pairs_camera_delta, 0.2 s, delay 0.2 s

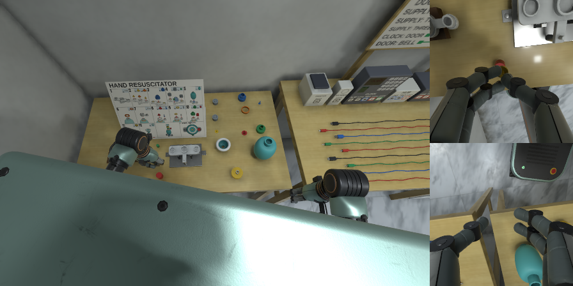R 313 195 667, 0 42 91, -100 -4 1, 35, tips 0 -27 146, 12 25 146, -12 25 146. L -255 89 793, 0 41 91, 99 11 -5, 0, tips 0 8 145, 12 -8 147, -12 -2 145. Base. Camera 1605, 0 -42 -91

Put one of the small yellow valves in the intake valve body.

R: position x=-1 y=-1 z=+0 rotation rx=-0.1 ry=+0.1 rz=+0.0 grip=+1 thumb thumb_x=+0 thumb_y=+0 thumb_z=+0 index index_x=+0 index_y=+1 index_z=+0 middle middle_x=+0 middle_y=+1 middle_z=+0 | L: position x=+0 y=+0 z=+1 thumb thumb_x=+0 thumb_y=-5 thumb_z=-2 index index_x=+0 index_y=+8 index_z=-3 middle middle_x=+0 middle_y=+2 middle_z=-1 | base forward=+9 left=+48 turn_left=-11.6
